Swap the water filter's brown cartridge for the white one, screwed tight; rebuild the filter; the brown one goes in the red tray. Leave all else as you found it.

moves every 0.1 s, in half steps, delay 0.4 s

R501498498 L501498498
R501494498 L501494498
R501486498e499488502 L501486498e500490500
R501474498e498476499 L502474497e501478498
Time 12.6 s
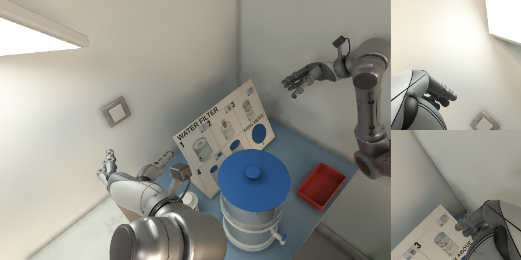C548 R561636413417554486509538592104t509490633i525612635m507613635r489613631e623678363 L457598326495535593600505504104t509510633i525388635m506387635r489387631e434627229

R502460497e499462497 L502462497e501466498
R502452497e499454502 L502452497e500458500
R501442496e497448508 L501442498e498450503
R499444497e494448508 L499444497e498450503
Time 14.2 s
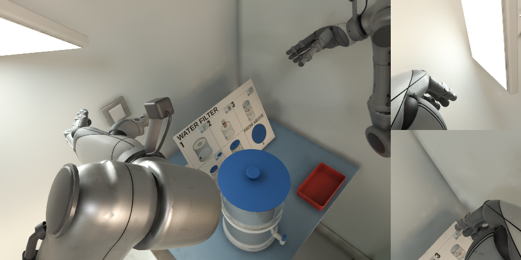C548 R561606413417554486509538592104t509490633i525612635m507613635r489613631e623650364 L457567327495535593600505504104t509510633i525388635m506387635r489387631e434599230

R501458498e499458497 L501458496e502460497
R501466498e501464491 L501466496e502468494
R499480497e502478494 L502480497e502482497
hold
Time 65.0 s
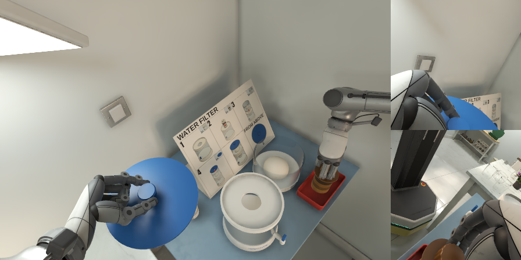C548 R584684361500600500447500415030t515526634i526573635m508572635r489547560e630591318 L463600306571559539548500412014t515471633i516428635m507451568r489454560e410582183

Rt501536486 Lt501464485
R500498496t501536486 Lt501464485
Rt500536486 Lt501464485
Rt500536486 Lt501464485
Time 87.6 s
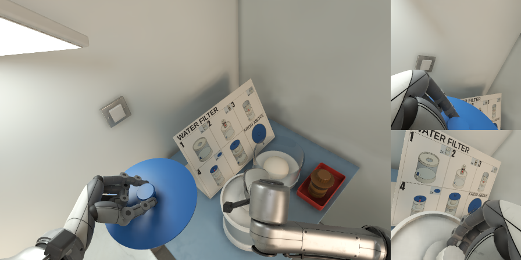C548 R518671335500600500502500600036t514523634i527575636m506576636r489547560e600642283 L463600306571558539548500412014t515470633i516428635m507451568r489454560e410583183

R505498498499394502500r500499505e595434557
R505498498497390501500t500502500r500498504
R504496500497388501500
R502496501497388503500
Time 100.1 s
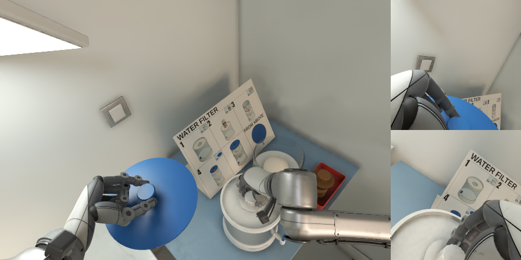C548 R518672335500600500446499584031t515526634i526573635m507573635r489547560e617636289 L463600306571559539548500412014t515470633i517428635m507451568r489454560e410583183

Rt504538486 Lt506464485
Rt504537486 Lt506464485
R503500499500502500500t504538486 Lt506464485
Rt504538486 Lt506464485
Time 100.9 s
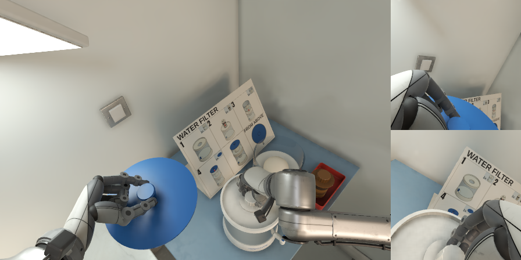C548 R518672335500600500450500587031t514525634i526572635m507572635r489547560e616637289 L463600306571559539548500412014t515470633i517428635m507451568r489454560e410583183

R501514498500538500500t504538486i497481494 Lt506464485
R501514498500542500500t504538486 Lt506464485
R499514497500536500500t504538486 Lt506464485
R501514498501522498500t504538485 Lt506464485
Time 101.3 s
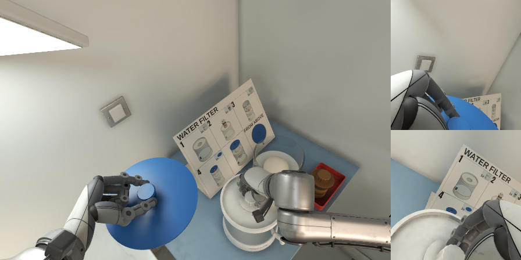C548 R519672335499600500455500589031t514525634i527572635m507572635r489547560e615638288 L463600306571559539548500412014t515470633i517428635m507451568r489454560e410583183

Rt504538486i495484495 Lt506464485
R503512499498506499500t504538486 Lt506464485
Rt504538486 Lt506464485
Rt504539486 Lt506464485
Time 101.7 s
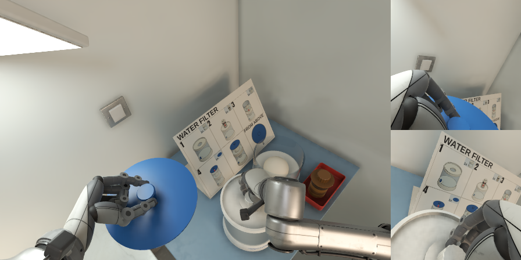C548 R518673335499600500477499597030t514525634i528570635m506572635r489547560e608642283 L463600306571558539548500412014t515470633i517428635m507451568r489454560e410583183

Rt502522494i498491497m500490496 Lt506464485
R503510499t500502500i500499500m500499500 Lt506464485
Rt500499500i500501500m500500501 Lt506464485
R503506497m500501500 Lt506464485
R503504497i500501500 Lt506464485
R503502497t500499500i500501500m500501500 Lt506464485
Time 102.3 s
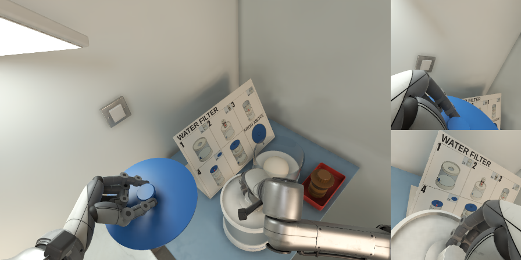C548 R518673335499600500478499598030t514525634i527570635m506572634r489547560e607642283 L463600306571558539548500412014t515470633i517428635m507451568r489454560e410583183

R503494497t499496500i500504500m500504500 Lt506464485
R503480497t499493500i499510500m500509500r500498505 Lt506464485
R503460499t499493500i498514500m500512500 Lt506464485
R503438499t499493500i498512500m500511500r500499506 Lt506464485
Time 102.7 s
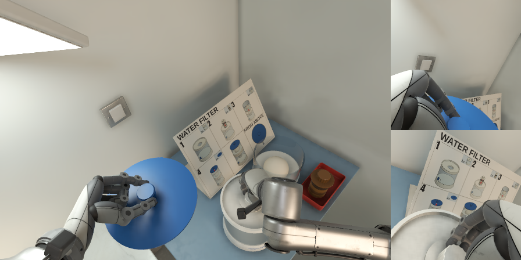C548 R518673336499600500479500598034t514523634i528572635m506574635r489547560e606642283 L463600306571558539548500412014t515470633i517428635m507451568r489454560e410583183

R503428499t499496500i499506500m500506500r500499506e485480528 Lt506464485
R501428498r500499505 Lt506464485
R501444498r500499504 Lt505464485
R501470498 Lt505464485
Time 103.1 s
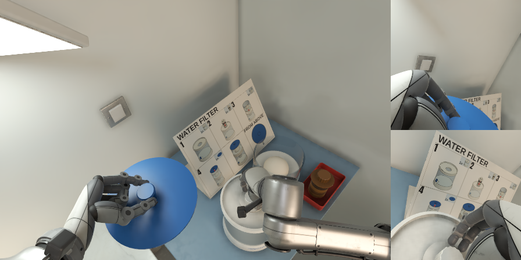C548 R518669335499600500480500598049t513517634i527582635m506583635r489545564e606642284 L463600306571559539548500412014t515470633i517428635m507451568r489454560e410583183

Lt505464485
Lt505464485
Lt505464485
Lt505464485
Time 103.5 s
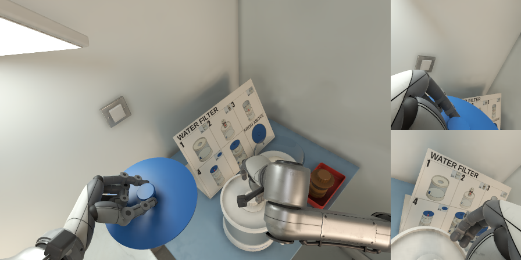C548 R518656335499600500480500598059t512513634i526588635m506589635r489544570e604639288 L463600306571559539548500412014t515470633i517428635m507451568r489454560e410582183

R503498499 Lt505464485
R504498502 Lt505464485
Lt505464485
Lt505464485
Lt505464485
Lt505464485
Lt505464485
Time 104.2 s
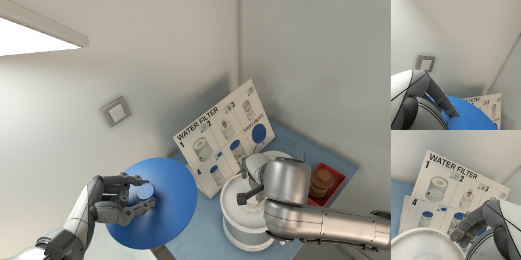C548 R518655335499600500480500598059t512513634i526588635m506589635r489544571e603638288 L463600306571559539548500412014t515470633i517428635m507451568r489454560e410582183

Rt500499501i500503501m500501501 Lt505464485
Rt499492501i500511502m500506501r500498512 Lt505464485
Rt497484500i499515501m500515501r499505536 Lt505464485
Rt497481499i499519499m500520500r498542556 Lt505464485
Rt498485498m500517499r501562545 Lt505464485
Rr500552520 Lt505464485
Rr499528502 Lt505464485
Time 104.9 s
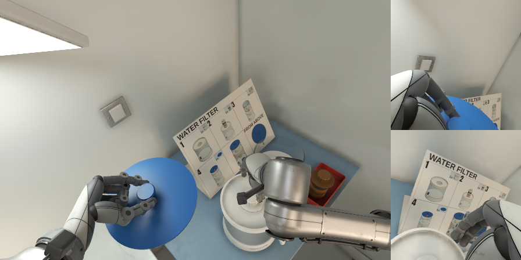C548 R519655336499600500480500598071t511508635i526596637m507593636r489541580e603638288 L463600306571559539548500412014t515470633i517428635m507451568r489454560e410582183

Rr500515498 Lt505464485
R503498499t501504501i500497501m500498501r500502499 Lt505464485
R512492508500506504500t501508501i500494500m500494500r500494499 Lt505464485
R521486521501514512500t502510501i500491500m500491500r500489500 Lt505464485
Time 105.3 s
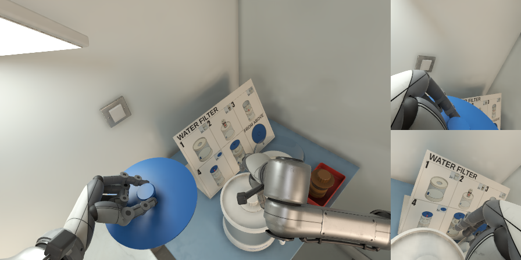C548 R519655336499600500480500598104t509490633i525612635m507612635r489601633e603638289 L463600306571559539548500412014t515470633i517428635m507451568r489454560e410583183

R539488540501522518500t502510500i500490500m500490500r500489500 Lt505464485
R556494556502526521500t502510500i500490500m500490500r500490500 Lt505464485
R566500568501530522500t502510500i500490500m500490500r500490500e542504491 Lt505464485
R569500571500532524500t502510500i500490500m500489500r500490500e542502491 Lt505464485
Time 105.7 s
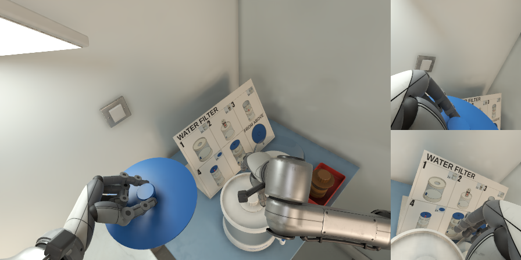C548 R520654337497600500483500598095t510496634i525606636m507608635r489604631e604638288 L463600306571558539548500412014t515470633i517428635m507451568r489454560e410583183

R569500571501534527500t502511500i500490500m500489500r500489500e534504487 Lt505464485
R569500571502534525500t502510500i500489500m500489500r500489500e528506487 Lt505464485
R568500568502532525500t502510500i500489500m500490500r500489500e523506488 Lt505464485
R566500568502532525500t501509500i500489500m500490500r500495500e518504490 Lt505464485
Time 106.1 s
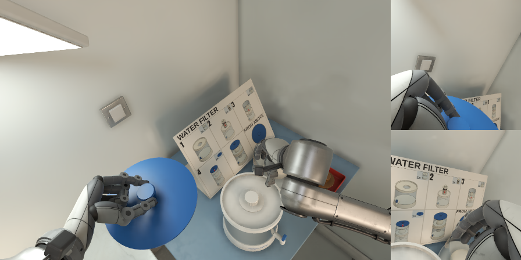C548 R530653349482598502502498600069t512509634i525593636m507595635r489590631e610640286 L463600306571558539548500412014t515470633i517428635m507451568r489454560e410583183

R568500568502534525500t501509500i500495500m500490500r500495500e513504491 Lt505464485
R565500569502534525500t500502500i500495500m500495500e505502494 Lt505464485
R565500569502534525500t500503500m500496500e502502496 Lt505464485
R565502569502534525500i500497499 Lt505464485
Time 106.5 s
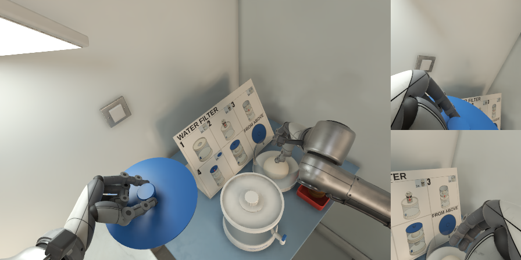C548 R543653364466594508525501597042t514522634i525579636m507581635r489576632e617641283 L463600306571559539548500412014t515470633i517428635m507451568r489454560e410583183

R564504567503532523500t501513497i499493498m500496499 Lt505464485
R561508563503532523500t500501500i500499500m500499500 Lt505464485
R553520553502534525500t500504499i500498500m500498499 Lt505464485
R543534541502534525500t499495501i501503501m500501500 Lt505464485
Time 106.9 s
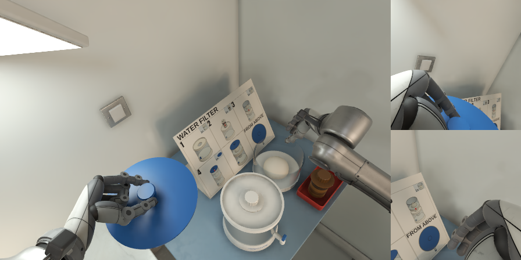C548 R556653379452586518546507588030t515527634i525573636m506573635r489573632e620641282 L463600306571559539548500412014t515470633i517428635m507451568r489454560e410583183

R530552527502534525500e471516482 Lt505464485
R518566517503534523500e465518475 Lt505464485
R510578507501532522500i500501500e457522469 Lt505464485
R503582497501530522500e452522469 Lt505464485
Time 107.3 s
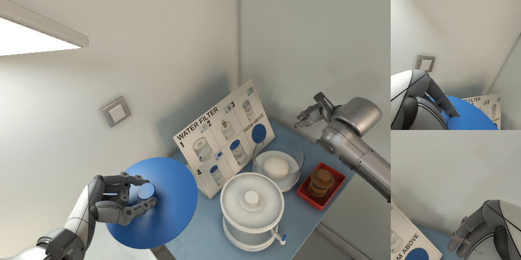C548 R567656392443577530563517576021t516533633i525570635m506571635r489573632e618642282 L463600306571559539548500412014t515470633i517428635m507451568r489454560e410583183

R499572493501526518500 Lt505464485
R496554494500520513500 Lt505464485
R497528497501510507500 Lt505464485
R499510497501504503500 Lt505464485
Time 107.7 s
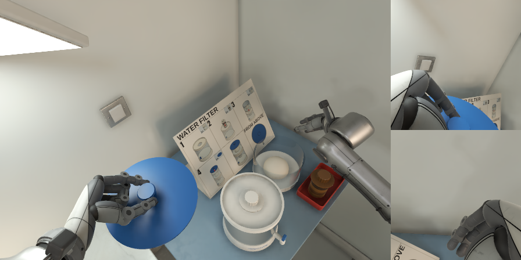C548 R571669396439566544574528561026t515529634i525572635m506572635r489573632e612645277 L463600306571559539548500412014t515470633i517428635m507451568r489454560e410582183

Lt505464485
Lt505464485
R499498497 Lt505464485
Lt505464485
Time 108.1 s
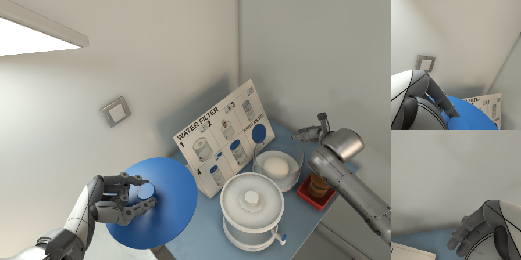C548 R571679396439561551578534552027t515529634i525572635m506572635r489573632e606648272 L463600306571559539548500412014t515470633i517428635m507451568r489454560e410582183

R499498497 Lt505464485
Lt505464485
R499496497 Lt505464485
Lt505464485
Lt505464485
Lt505464485
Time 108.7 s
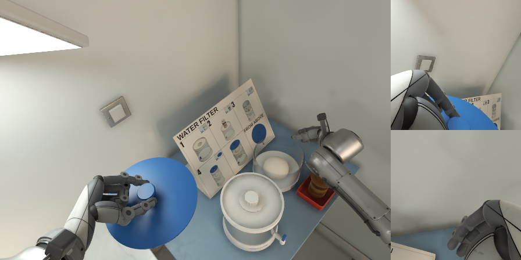C548 R571679396440561551578534552027t515529634i525572635m506572635r489573632e606648272 L463600306571559539548500412014t515470633i517428635m507451568r489454560e410582183

R501508498t500502500i500497500m500498500r500496500 Lt505464485
R501530498t501504500i500495500m500496500r500495500 Lt505464485
R501552498m500496500r500494500 Lt505464485
R499562497t500503500i500495500m500496500r500494500 Lt505464485
R499560497t500503500i500495500m500496500r500494500 Lt505464485
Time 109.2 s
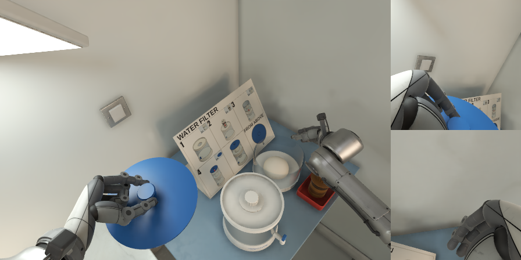C548 R570679396440561551578534552027t515529634i525572635m506572635r489573632e605648272 L463600306571559539548500412014t515470633i517428635m507451568r489454560e410582183

R501550498i500495500m500496500r500494500e491498505 Lt505464485
R502534496t500503500i500495500m500496500r500494500 Lt505464485
R502516496t500503500i500495500m500496500r500499499 Lt505464485
Rt500503500i500495500m500496500 Lt505464485
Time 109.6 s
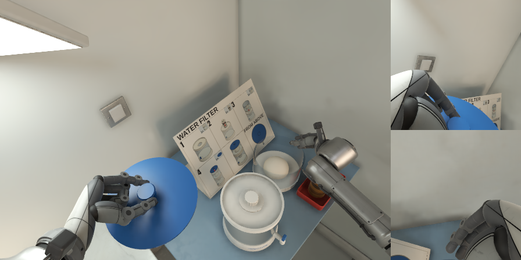C548 R570690396439561551578534552017t516533634i525566635m506567635r489565632e604649271 L463600306571559539548500412014t515470633i517428635m507451568r489454560e410582183

Rt500503501i500494500m500496501 Lt505464485
Rt500503501m500500501 Lt505464485
Rt501504500m500501499 Lt505464485
Rt500502500m500498499 Lt505464485
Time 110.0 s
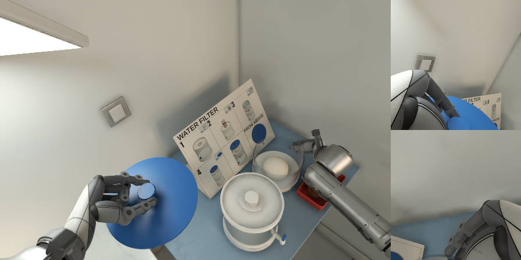C548 R570696396439561551578534552007t516537634i525560636m506562635r489562632e603649271 L463600306571559539548500412014t515470633i517428635m507451568r489454560e410583183

Rt501514495i498492496m500493497r500498499 Lt505464485
R497486497t503527488i496484493m499489496r500496499 Lt505464485
R495474496t505537480i494479489m499486493r500495498 Lt505464485
R495458496t504535481r500494498 Lt505464485
R498446495501498503500t504535481i493482491 Lt504464486
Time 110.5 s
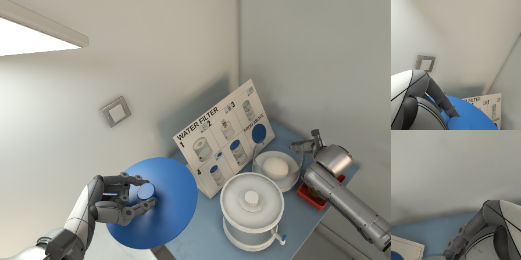C548 R570696396440561551578534552002t517540635i525555636m507562636r489563631e602649271 L463600306571559539548500412014t515470633i517428635m507451568r489454560e410583183

R500426496501494503500t504536481 Lt504464486
R503404497499492502500t504536482e527490517 Lt504464485
R501386498498490504500t504536481e530486525 Lt504464485
R499378497498490504500t504536481e527482532 Lt504464485
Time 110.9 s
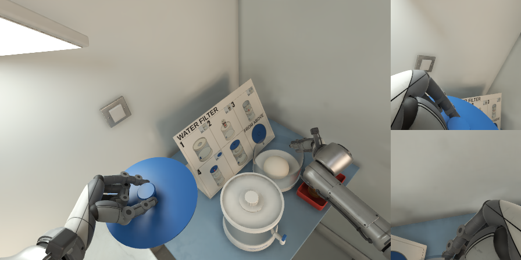C548 R569693396440562551579533552000t517542634i526552635m507561636r489564631e602649271 L463600306571559539548500412014t515470633i517428635m507451568r489454560e410583183

R494378493498488504500t504536481e521482532 Lt504464485
R488378483498486504500t504536482r500492497e515482533 Lt504464485
R475384469498486504500t504536482e507486527 Lt504464485
R464392455497486503500t504536482e499488522 Lt504464485
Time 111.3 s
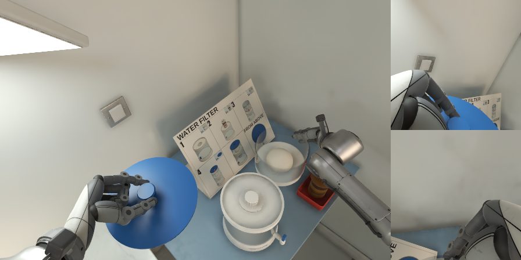C548 R569676395438561549576533555000t517542634i525552635m507560636r489564631e607648272 L463600306571559539548500412014t515470633i517428635m507451568r489454560e410582183

R451410440497484503500t504536482e489494510 Lt504464485
R440428429498484504500t504536482i495483491e482500501 Lt504464485
R430450417498486504500t504536482e475510488 Lt504464485
R427466414497486503500t504536481i495483491e469512481 Lt504464485
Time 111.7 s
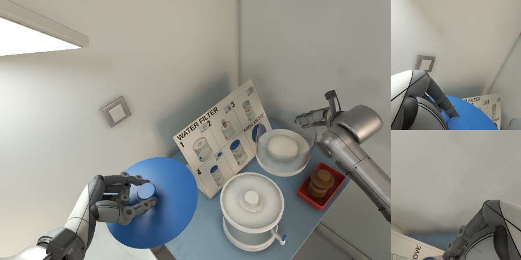C548 R566653392434561544572533562000t517542634i525552635m507560636r489564631e611646276 L463600306571559539548500412014t515470633i517428635m507451568r489454560e410583183

R424482410497488503500t504536482i494484492e464516473 Lt504464485
R424490410497488503500t504536482e464516468 Lt504464485
R429496415497488503500t504536482e466516469 Lt504464485
R437496425497490503500t504536482e469512471 Lt504464485
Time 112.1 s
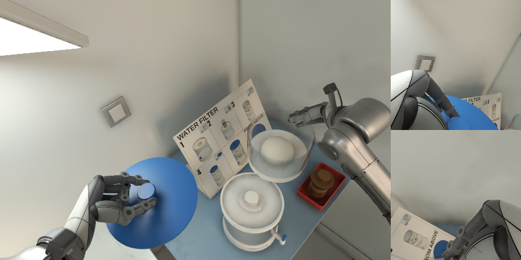C548 R554638378430561538566533568000t517542634i526551635m507560636r489564631e608647275 L463600306571559539548500412014t515470633i517428635m507451568r489454560e410583183

R457506445497492503500t504536482e480510476 Lt504464485
R474518466497494503500t504536482e504504486 Lt504464485
R490516484t504536482e513502500 Lt504464485
R498504495t504536482 Lt504464485
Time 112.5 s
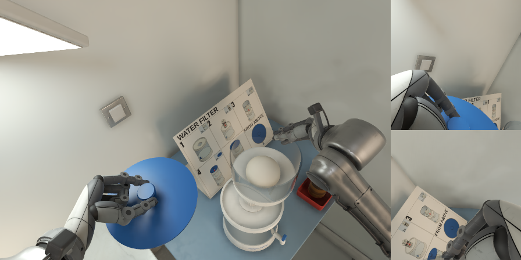C548 R539637360428562532560533573000t517542634i526552635m507560636r489564631e602650268 L463600306571559539548500412014t515470633i517428635m507451568r489454560e410583183

R503496497497498503500t504536482i494485492 Lt504464485
Rt504536482 Lt504464485
Rt504536481i494485492 Lt504464485i506535485
Rt504536482r499491496 Lt504464485
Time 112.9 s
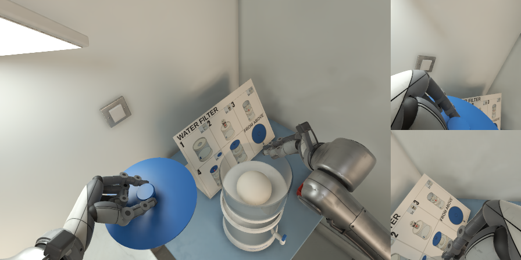C548 R532640353427562529557533575000t517542634i526552635m507560636r489564631e602652264 L463600306571558539548500412014t515470633i517428635m507451568r489454560e410582183

Rt504536482 Lt504464485
R503496497497500503500t504536482 Lt504464485
R505496498t504536482r500492497 Lt504464485
Rt504536482 Lt504464485
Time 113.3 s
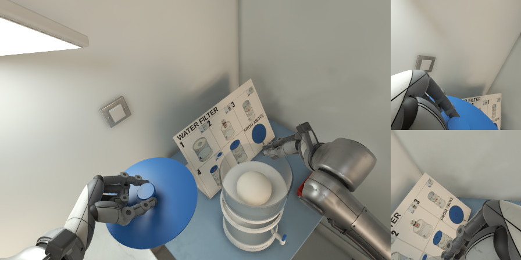C548 R532640353426561528557533576000t517542634i527551634m507560636r490564631e602652264 L463600306571559539548500412014t515470633i516428635m507451568r489454560e410583183

R503496497497500503500t503535482 Lt504464485
Rt503535482 Lt504464485
Rt503536482 Lt504464485
R501498498497500501500t503536482 Lt504464485
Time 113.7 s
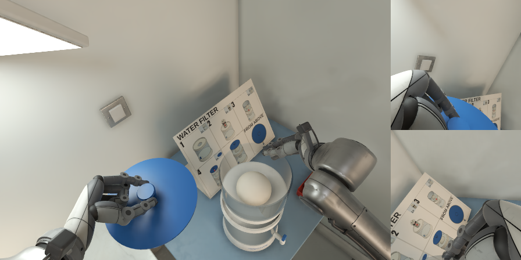C548 R532640353426561528556533575000t517542634i526552635m507560636r489563631e602652264 L463600306571559539548500412014t515470633i516428635m507451568r489454560e410583183

R496506500500500496500t503535482 Lt504464485
R491510500503500493500t503535482 Lt503464485
R493512497502500495500t503535482 Lt503464485
R496510494501500498500t503535482 Lt503464485
R501510494t503535482r500492496 Lt503464485
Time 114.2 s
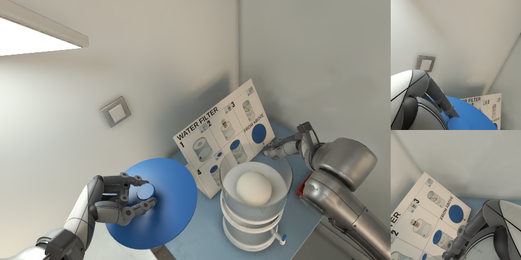C548 R532640353426561528556534575000t517542634i526552635m507560636r489563631e602652264 L463600306571559539548500412014t515470633i516428635m507451568r489454560e410583183

R501510494t503535482 Lt503464485
R502510492t503535482 Lt503464485
R500506491499500502500t503535482 Lt503464485
R501504489t503535482r500493497 Lt503464485
